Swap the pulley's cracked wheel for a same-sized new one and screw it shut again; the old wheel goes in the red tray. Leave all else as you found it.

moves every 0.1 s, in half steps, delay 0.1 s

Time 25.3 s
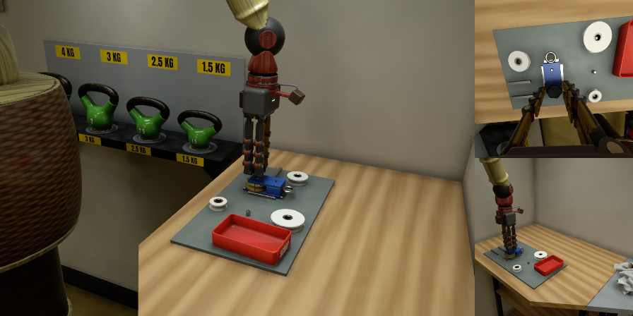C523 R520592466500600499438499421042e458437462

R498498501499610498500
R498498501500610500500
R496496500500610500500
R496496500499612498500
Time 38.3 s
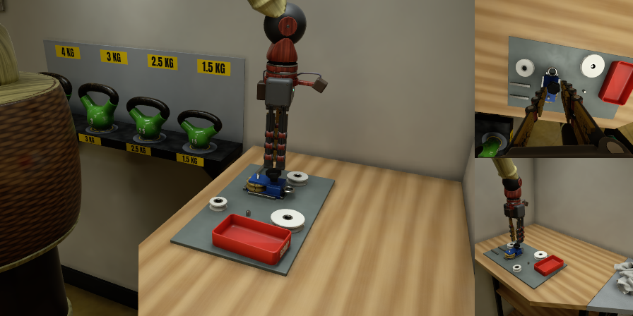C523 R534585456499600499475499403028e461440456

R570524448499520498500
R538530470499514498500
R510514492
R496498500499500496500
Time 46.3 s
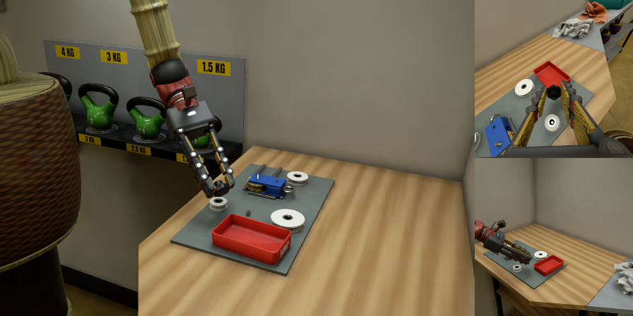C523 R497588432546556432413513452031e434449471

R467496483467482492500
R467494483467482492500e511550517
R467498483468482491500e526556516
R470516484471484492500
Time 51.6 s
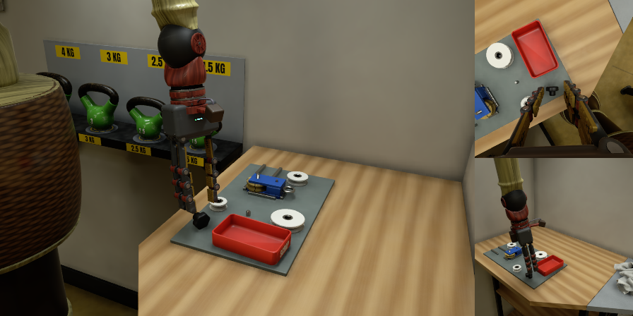C523 R490591424510599488424500435046e453422438

R498498501507500506500
R497498499507500506500
R499498498509500505500
R502498499514500509500
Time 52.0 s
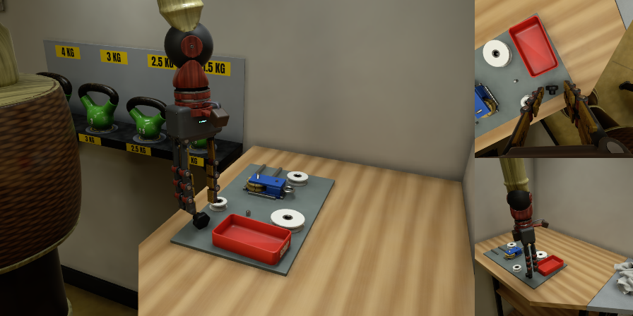C523 R491591423505600493424499435046e453423435

R502498499519500516500
R504496499525500518500
R503496497528500521500
R505496496529500523500
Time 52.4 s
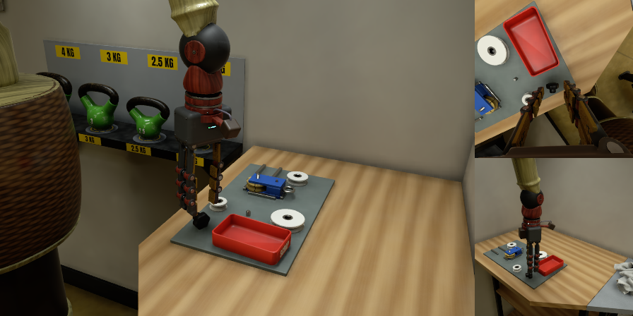C523 R492591423493599507424499435046e456428429

R503498497529500523500
R503504497525500520500
R501520497519500514500
R497528497509500507500
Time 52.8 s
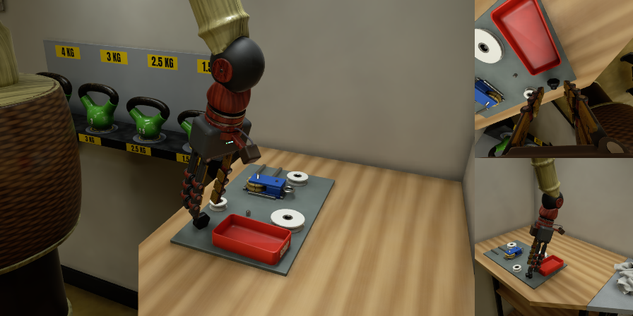C523 R493592422477594526424499435046e461438421

R496518500503500503500
hold
hold
hold
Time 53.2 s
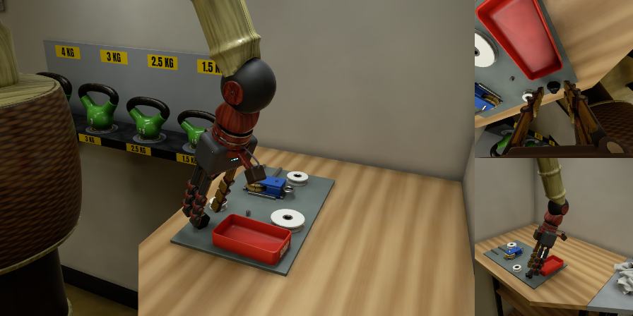C523 R493596422474592529424499435046e462440420

R497498499
hold
hold
hold
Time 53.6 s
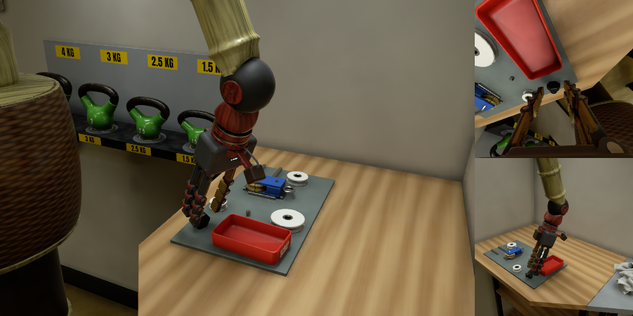C523 R493596422474592529424499435046e462441420

R496510501504500500500
R496522501507500501500
R496526500
R499520498
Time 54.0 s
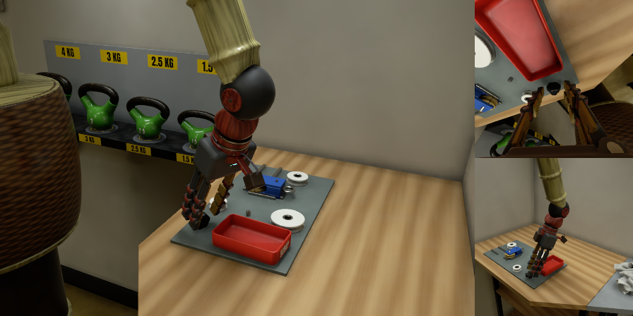C523 R493600422473591532424500435046e464445418

hold
hold
R496496501500500500460
R497498499500500500460
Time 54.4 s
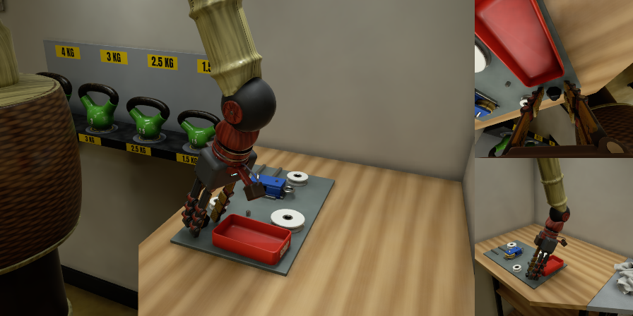C523 R493602422473591532424500435046e465446418

R497498499500500500460
hold
R498496501499500498460
R498496501499500498462
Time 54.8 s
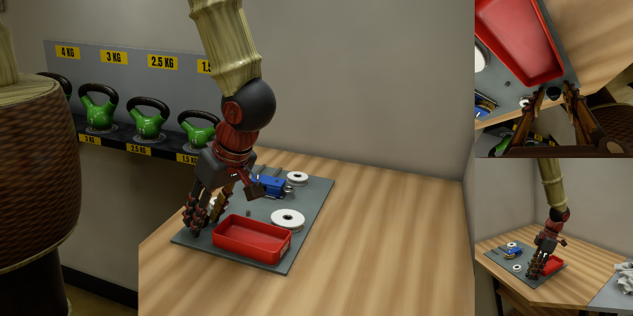C523 R493602422473591532424500435035e465446418

hold
hold
R497496499
hold
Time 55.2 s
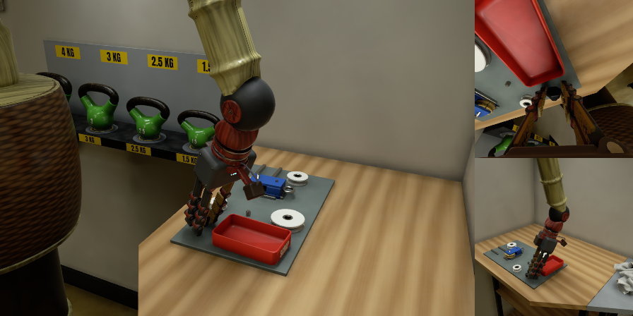C523 R493602422474591531424500435032e465446418

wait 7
R497496499
hold
hold
hold
hold
hold
R498474501497500497500
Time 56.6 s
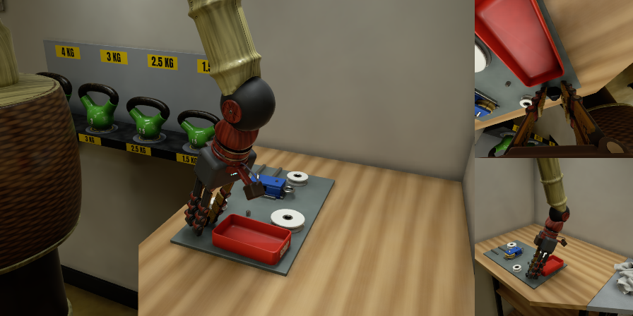C523 R493602422474591531424500435032e465446418

R498456501491500493500
R496460501483500485500
R493480503477498481500
R493488505472498479500
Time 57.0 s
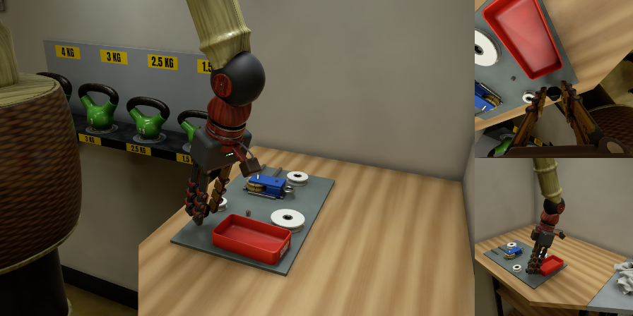C523 R493595422483596521424501435032e460435424

R495490504471500477500
R496492501471500475500
R494492500471500477500
R494492500475500480500
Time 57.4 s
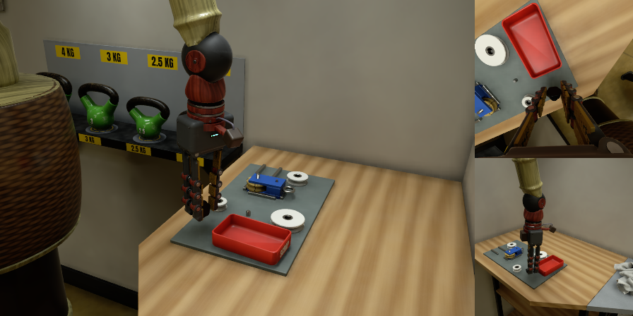C523 R492594423501600499424500435032e456427433

R496492501475500482500
R497494503477500481500
R498496505477500479500
R497496508474500474500
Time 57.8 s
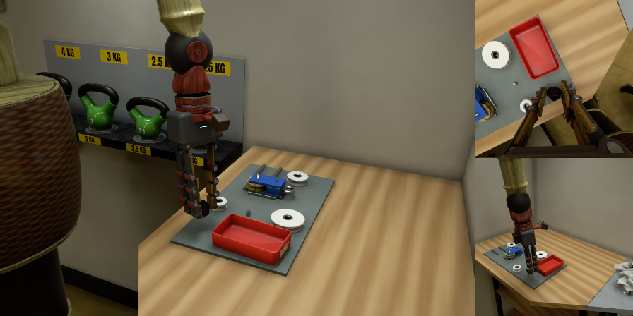C523 R492593423510599487424499435032e454425438

R494498511471500471500
R490502513468498470500
R491504510468498468500
R492504507466500468500
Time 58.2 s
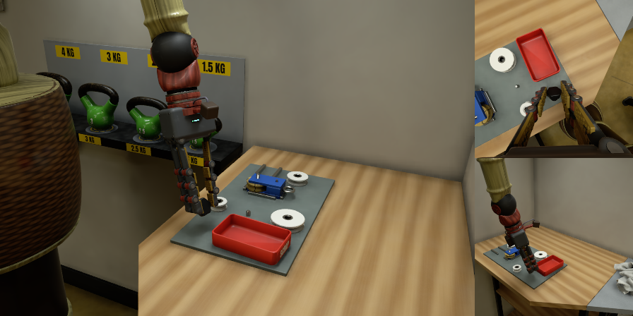C523 R491593424524593471425499434032e439430448

R493504505466500468500
R493502505469500471500
R494500502473500474500
R494502502471498477500
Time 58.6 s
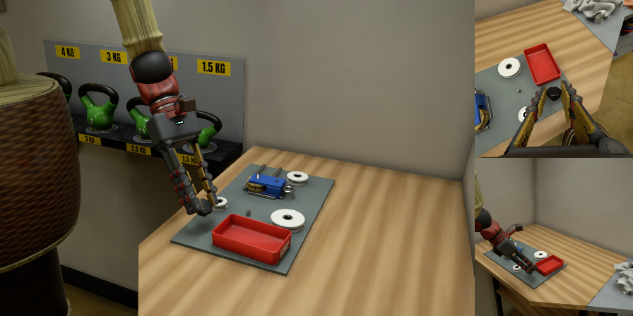C523 R491594426543576451424501434032e428442457

R494502502471498477500
R493504503471500475500
R493504503471500475500
R493506505471500475500
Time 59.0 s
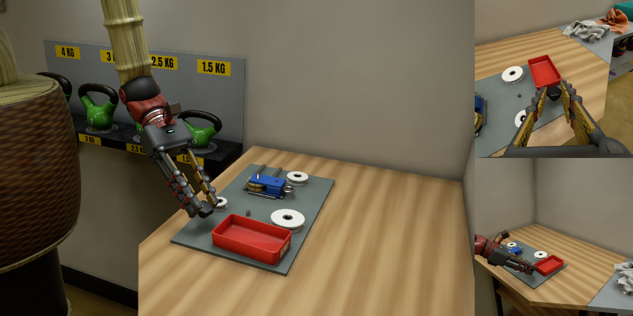C523 R490595426555555438425500434032e430455465

R495508504473500476500
R494516502479498480500
R494524502486498486500
R496526500493500492500e538548519
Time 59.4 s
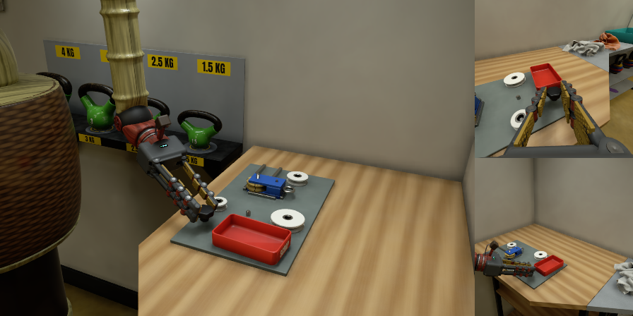C523 R490599427562536430425500434032e434471471

R496520500497500497516e540530514
R498510501
R496502500
hold
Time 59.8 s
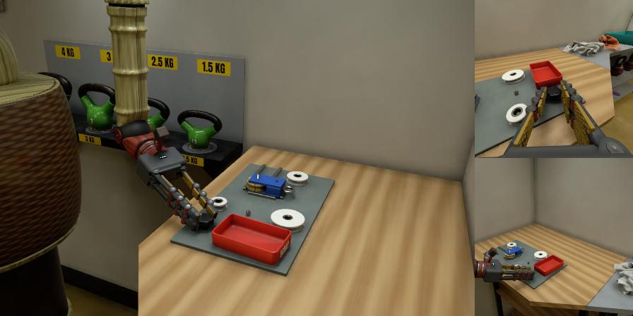C523 R490602427563534430425500434032e439475473

hold
hold
hold
hold
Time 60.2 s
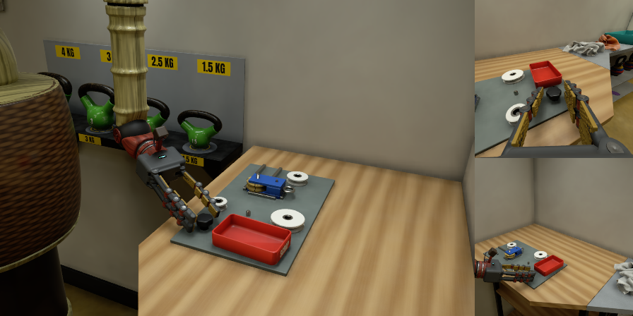C523 R490602427562534430425500434048e439474473

hold
hold
R493478505
R490460508
R490454508
